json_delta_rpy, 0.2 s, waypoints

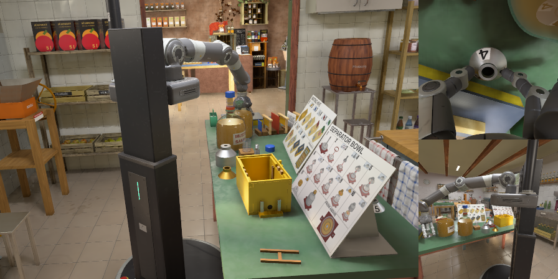R 785 117 37, 0 0 -100, -88 48 0, 50, tips 0 -38 176, 30 125 157, 0 35 178, -30 125 157. Base. Camera -925 -1012 629, 73 60 -32, 62 -78 -4

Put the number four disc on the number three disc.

{"arm": {"position": {"x": -0.1, "y": 0.0, "z": 0.0}, "grip": 0.27, "thumb": {"thumb_x": 0.0, "thumb_y": 3.9, "thumb_z": 0.0}, "index": {"index_x": 0.0, "index_y": -0.6, "index_z": -0.3}, "middle": {"middle_x": 0.0, "middle_y": -4.4, "middle_z": 0.0}, "ring": {"ring_x": 0.0, "ring_y": 0.0, "ring_z": 0.1}}, "base": {"forward": -0.3, "left": 0.0, "turn_left": 0.0}}
